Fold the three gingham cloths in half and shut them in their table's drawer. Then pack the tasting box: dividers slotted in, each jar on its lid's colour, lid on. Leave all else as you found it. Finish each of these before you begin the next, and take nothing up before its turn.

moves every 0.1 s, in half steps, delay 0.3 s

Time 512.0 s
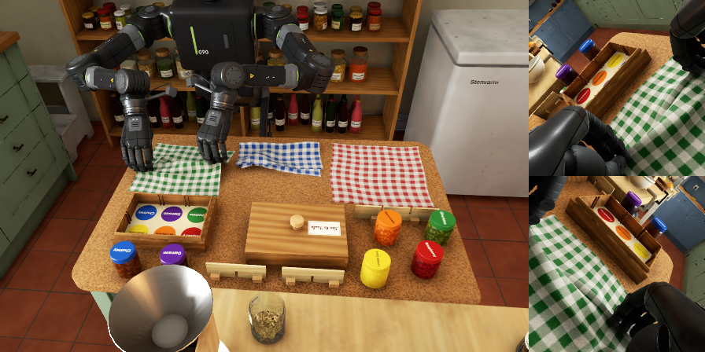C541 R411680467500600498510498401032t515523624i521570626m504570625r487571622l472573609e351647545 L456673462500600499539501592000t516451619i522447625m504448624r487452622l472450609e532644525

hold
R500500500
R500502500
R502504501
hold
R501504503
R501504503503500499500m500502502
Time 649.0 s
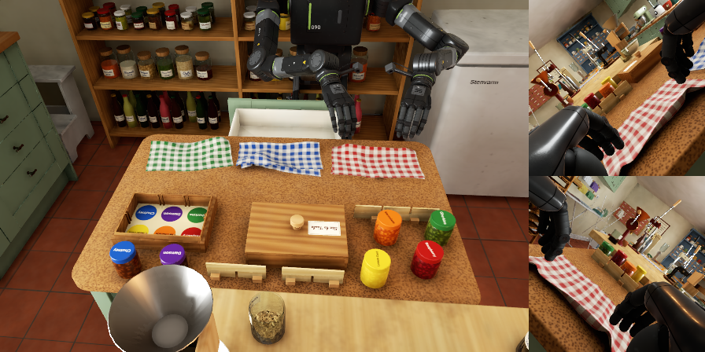C541 R552674491509590457520456412036t514522624i521572625m504573625r488572622l473574609e492667589 L592674487482590461538543582036t515479624i521428625m504427626r488427622l472425609e656659587

R496510476 L496510476500500500500
R493510477 L494510475
R496508476e513478491 L494508475
R496504476e511470490 L494504475
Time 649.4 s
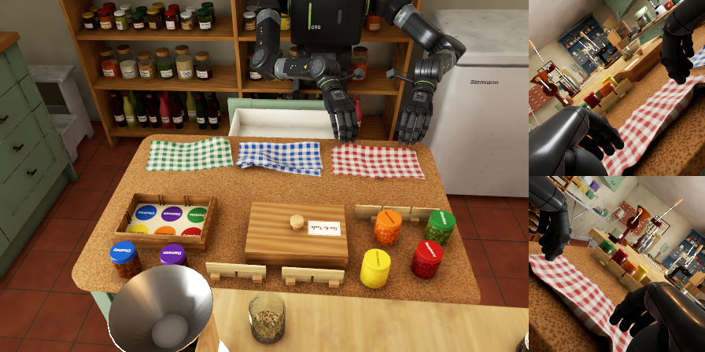C541 R552677486509590457520456412036t514522624i521572625m504573625r488572622l473574609e495665588 L592677482481590460538544581036t515479624i521428625m504427626r488427622l472425609e653659586

R497500479e509470489 L497500479
R495498485e510476492 L498498485
R495498492 L497498493
hold
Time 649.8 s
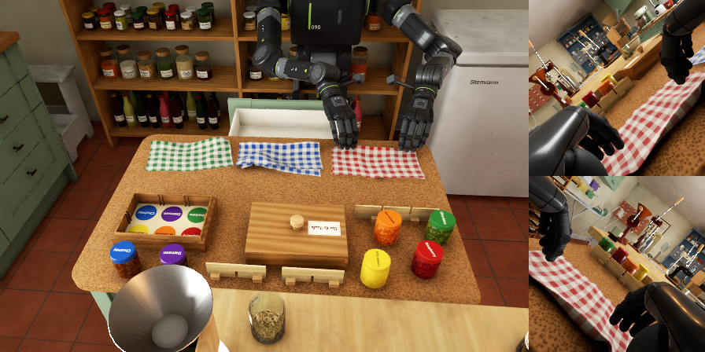C541 R552678481509590457520456412036t514522624i521572625m504573625r488572622l473574609e497662587 L592678477481590460538544581036t515479624i521428625m504427626r488427622l472425609e649659583

hold
hold
hold
L499498502
R499498502
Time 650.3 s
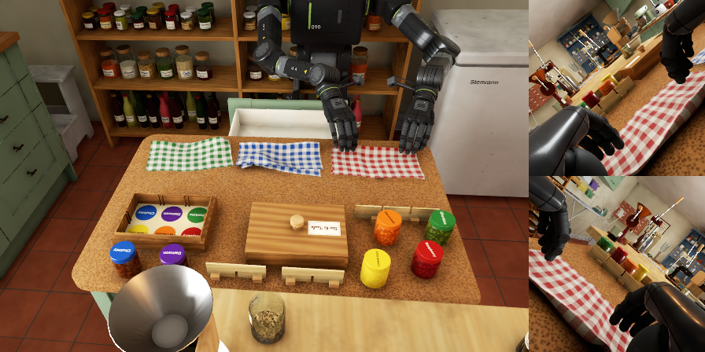C541 R551678479509590457520456412036t514522624i521572625m504573625r488572622l473574609e498659586 L591678475481590460538544581036t515479624i521428625m504427626r488427622l472425609e647658582

R498500499 L498500499
Re502490497
hold
L497500501t499500500
hold
R497498501t501501500i500499500r500496500l500496500 Lt499498500i500501500m500501500r500505500l500505500
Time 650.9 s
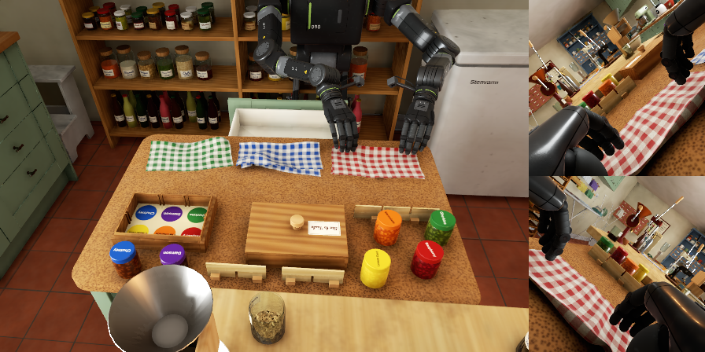C541 R552679479509590457520456412036t514522624i521572625m504573625r488572622l473574609e498658586 L592679475481590460538544581036t516479624i521428625m504427626r488427622l472425609e647658582

Rt501507499i500496499m500499500r500495500l500495500 L497502501t500492498i500504499m500503499r500506500l500506500
Rt500502500i500499500m500500501r500498500l500498500 Lt501485497i500507499m500504499
Rt500507499i500496499m500498500r500498500l500498500 Lt501484496i500508498m500505498r500503500l500503500
Rt501511498i500494499m500496499r500498500l500498500 Lt499505502i500498501m500500501r500497500l500497500
Rt500498500i500501500m500499499r500499500l500499500 Lt499508502i500497501m500499501r500501500l501500500
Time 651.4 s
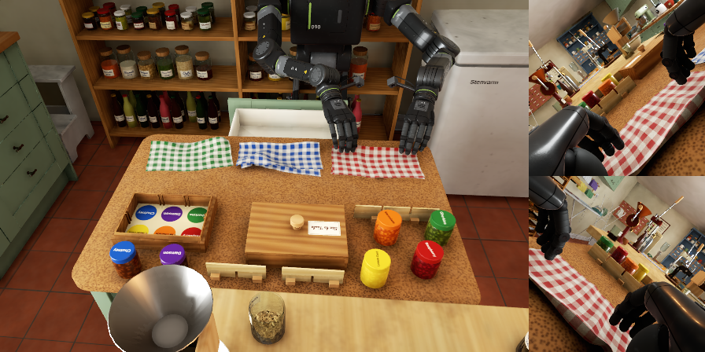C541 R551679478509590457520456412034t515523624i521571625m504572625r488569622l473571609e498658586 L592679474481590460538544581033t515477624i521429625m504428625r488431622l472429609e646658581

R498500503t500502500i500499500m500498500r500497500l500497500 Lt499510502m500500501r500498500l500498500
Rt499495502i500501501r499500500l500501500 L499498502t500501500m500501500r500503500l500503500
Rt500501500m500500501r500499500l500499500 L499500502t500494500i500502500r500504500l500504500
Rt501511497i500494499m500497499r500498500l500498500 Lt501488498i500505499m500502499
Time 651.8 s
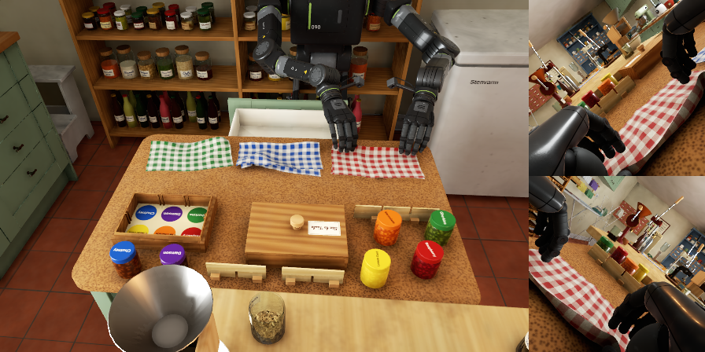C541 R551679478509590457520456412021t516532623i521566624m504570624r488567622l473569610e498658586 L591679474481590460538544581026t515472624i521432625m504430625r488431622l473429609e646658581

Rt500501500i500499500m500499500r500499500l500499500 Lt501482495i500509498m500504498
Rt500497501i500499500m500498500 Lt501490497i500506499m500504499r500502500l500503500
R499498502t499495502m500501501r500498500l500497500 Lt499508502i500496501m500499501r500499500l500499500
Rt500505499i500497500m500499500r500497500 L498498503t499507503i500497501m500499501r500502500l500502500
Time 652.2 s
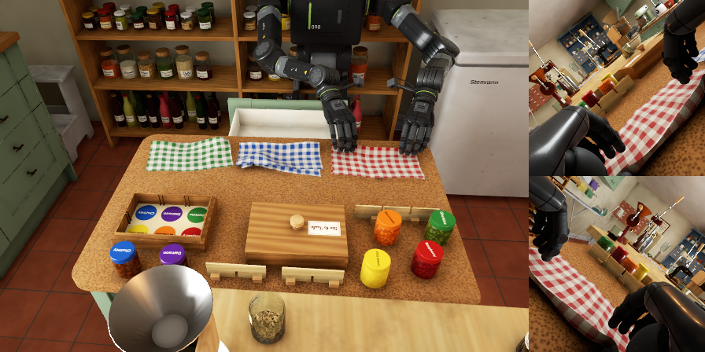C541 R551679478509590457520456412022t515531623i521566625m504569625r488566622l472568610e498658586 L591680474481590460538544581021t515469624i521434625m504432625r488435622l473433609e646659582

R499500502t500501500i500498500m500496500r500499500l500499500 Lt499509503i500498501m500500501r500499500l500499500
Rt501507498i500497499m500497499r500498500l500498500 Lt500501500m500500501r500502500l500503500
Rt500497501i500500501m500499500r500501500l500501500 L499498502t501491498i500505499m500503500r500502500
R498498503t500501500i500499500m500499500r500498500l500498500 Lt500500501i500503500m500504500r500501500l500501500
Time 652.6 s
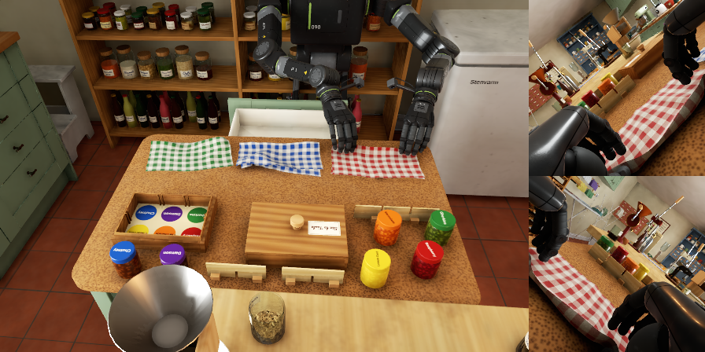C541 R551680478509590457520456412021t515531624i521565625m504568625r488563622l472565610e498658586 L591680474481590460538544581016t515466623i521435625m504433625r488436622l473434609e646659582

Rt501508498i500495499m500497500r500497500l500497500 Lt500499500i500501500m500501499r500503500l500502500
Rt500499501i500498500m500497500r500499500l500499500 L498498503t500494498i500504499m500503499r500503500l500503500
R498498503t500505498i500496499r500497500l500497500 Lt500503500i500500501m500502500r500499500l500499500
Rt499496502i500501501r500499500l501500500 Lt500503502i500500501r500499500l500499500
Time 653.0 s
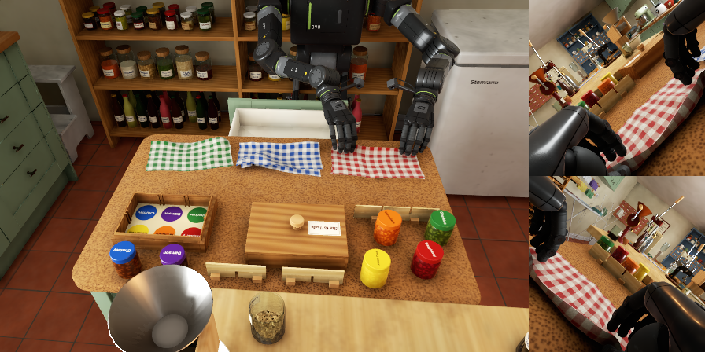C541 R551680478509590457520456412016t515533623i521563625m504565625r487563622l472565610e498658586 L592680474481590460538544581011t516463623i521438625m504435625r488438622l473437609e646659582

Rt499500500i499500500r500496500l500497500 L499498502t500504501m500499500r500502500l500502500
R499498502t500507498i500497499m500498499 Lt501493498i500504498m500501499r500504500l500504500
Rt500501500i500499500m500500501r500499500l500499500 Lt499500500i500501500m500502500r500501500l500500499
R499498502t501506498i500497499m500498499r500499500l500498500 Lt499502501m500502501r500498500l500498500
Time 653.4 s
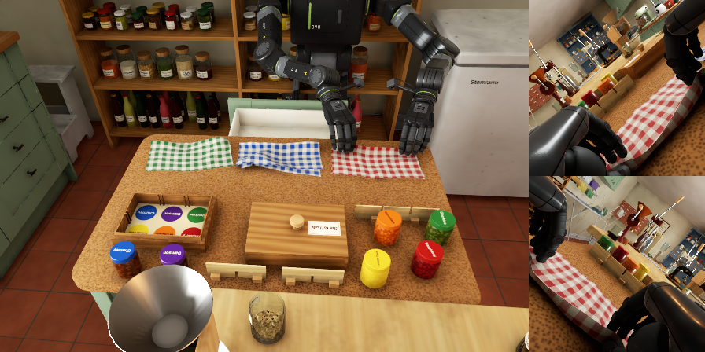C541 R551680478509590457520456412009t516537623i521559625m504562625r487559622l472561610e498658586 L591680474481590460538544581011t515465624i521439626m504439625r488439622l472437609e646659582

Rt500494502i500502501m500499501r500503500l500503500
R498498503t500498501i500501500m500499500r500498500l500498500 L498498503r500501500l500502500
Rt500505498i500497499m500498499 Lt501496499i500503499m500501499r500506500l500506500
Rt502517494i500491497m500495498l501496500 Lt501490497i500506498m500502499l500506500
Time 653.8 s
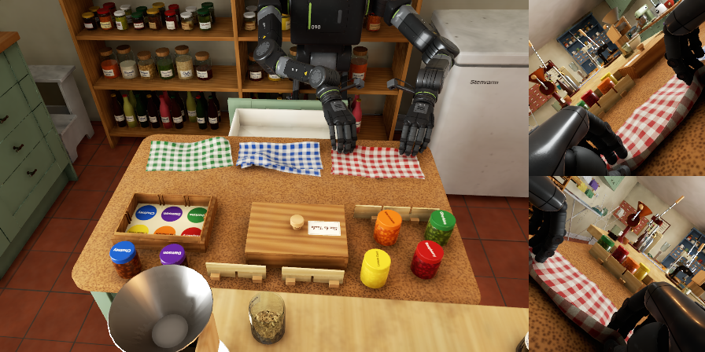C541 R551680478509590457520456412006t515539623i521558625m504561625r487557622l472560610e498658586 L592680474481590460538544581009t515464624i521441625m504440625r488441622l472438609e646659582

Rt500498501i500501501m500498500r500502500l501502500 Lt502487496i500508498m500503499
Rt500498501i500501501m500501501r500499500l500500499 L499498502t501490496i500506498m500503499
Rt501506498i499496499m500499500l500499500 Lt501494498r500501500
R498498503t502517493i499490496m500496498r500497500l500497500 Lt501490497i499506498m500503499r500501500l500501500
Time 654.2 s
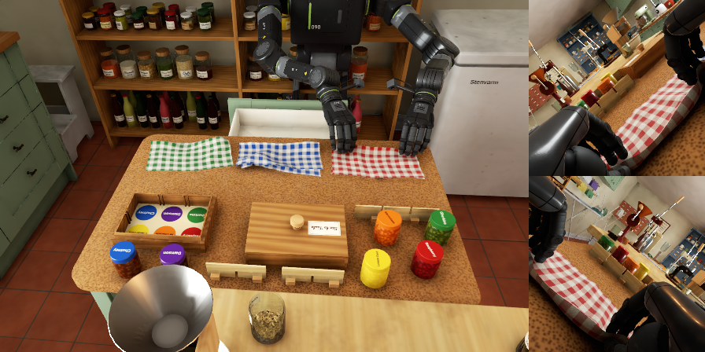C541 R551680478509590457520456412000t515542622i521556624m504558624r487556622l472558610e498658586 L591680474481590460538544581004t515462623i521443625m504441625r487445622l472443609e646659582

Rt502517493m500495498 L496498502t501489496i499507497m500503499
R499500502t503522490i500487495m500494498 Lt503483491i499512495m500505498r500501500l500501500
Rt503523489i500486494 L499500502t503482490i499514494m501506498r500502500l500502500
Ri499485494m501494498r500499500l500499500e499490497
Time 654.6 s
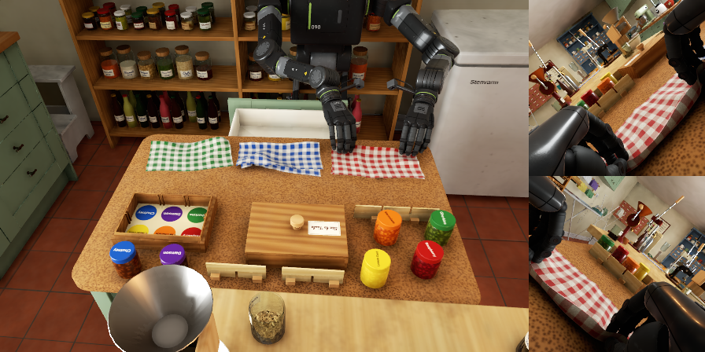C541 R551680478509590457520456412000t515542622i521556625m504557624r487555622l472557610e498658586 L592680474481590460538544581000t516454621i521446624m504444624r488446622l472444609e646659582

Rt503523489
R496498502i498484494r500499500l500498500 Lt504483491i499515494
Rt504523488m500494497r500499500
Ri499483493m500493497r500498500 Lm500505498
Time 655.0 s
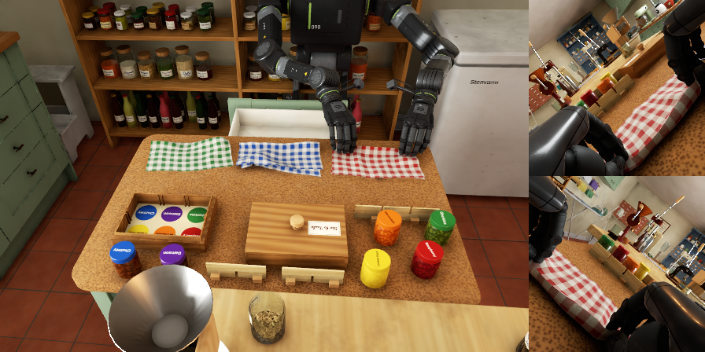C541 R552681478509590457520456412000t515544622i522557625m504556624r487554622l473556609e498658586 L591681474481590460538544581000t514451620i521445625m505446623r488448622l472446609e646659581

Rl500499500 Li499516493r500501500
Ll500501500
Lt504482491
Lt504483491
R498496503t504524488 L498496503t503490496i500511496m500503499r500498500l500498500
R498492503 Lt502505502i501502499m500497501r500494500l500494500
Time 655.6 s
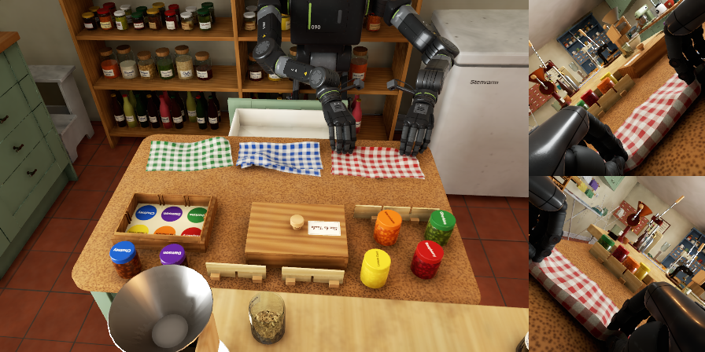C541 R551681478509590457520456412000t515545622i520558625m504555624r487551622l472553609e498657585 L591681474481590460538544581000t514451620i520445625m505447623r488449622l472447609e646659581

R499490502 L498494503t501513504i501497500m500495502r500493500l500493500
R499488502i500482493 L498492503t501515504i501496500m500494502r500493500l500494500
R498488503 L498490503t501514503i500494501m500494501r500493500l500493500
R498486503 L498490503i500497500m500497500r500497500l501496500
R498486503m501492497 L497492505t500506500i500495500m500495500r500495500l501494500
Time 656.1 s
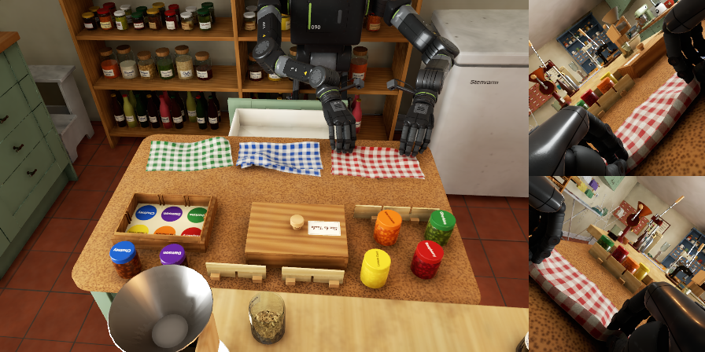C541 R551680478509590457520456412000t515545622i520558625m504555624r487551622l472553609e498657585 L592680474481590460538544581000t515458623i521444625m504443625r488443622l472441609e646659582

R501488503 L497492505t500502500i500498500m500498500r500498500l500498500
R500488504l500499500 Lt500504500i500495500m500495500r500495500l500496500
R498488503r500499500 Lt500502500i500497500m500497500r500497500
R498486503 L497496505t500504500i500496500m500496500r500496500l500496500
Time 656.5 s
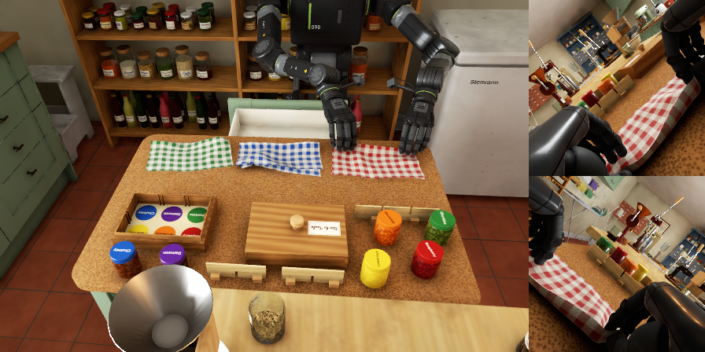C541 R551678478509590457520456412000t515545622i523556625m504556625r487551622l472553609e498656585 L591679474481590460538544581015t515469625i521439625m504439625r488438622l473436609e646659582

R499486502 L496496507
R499486502 L496496507500502500500t500503500i500497500m500497500r500497500l500497500
R499488502 L495496504t500502500
R498490503 L495496504t500503500i500497500m500497500r500497500l500497500
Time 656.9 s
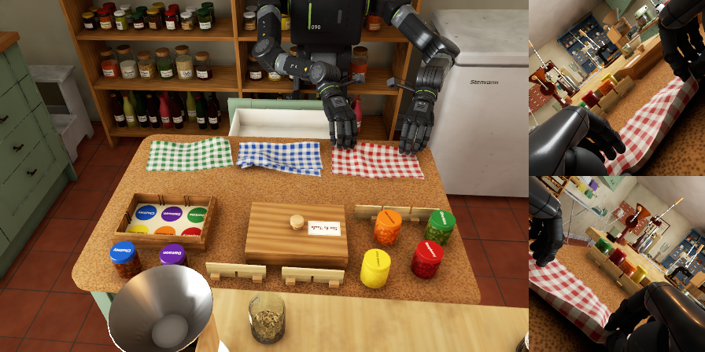C541 R551676478509590457520456412000t515545622i523556625m505555625r487550622l472552609e497655585 L591679475481590460538544581024t515473624i521434625m504433625r488433622l473431609e647659582

R500488504 L492496505t500503500
R500488504 L493496507t500503500i500498500m500498500r500497500l500497500
R501488503 L494496506501502498500t500503500i500498500m500498500
R501490503 L494498506l500498500
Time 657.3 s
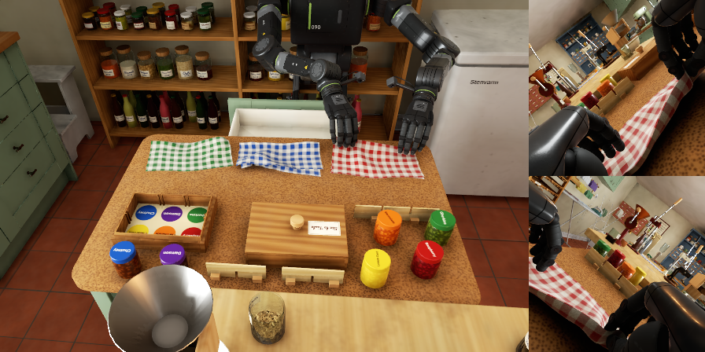C541 R552675478509590457520456412000t515545622i524556625m505555625r487550622l472552609e498654585 L591679475481590460539544581030t515475624i521430625m504430625r487430622l473428609e647659582

hold
R498494503
hold
Lt501502500
